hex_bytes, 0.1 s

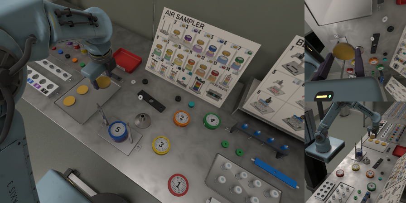R -146 468 392, 0 100 1, 54 -1 84, 54. Base. Camera 664, 3 86 52, 100 -4 0

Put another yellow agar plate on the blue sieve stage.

7367717638008008004BD800800800
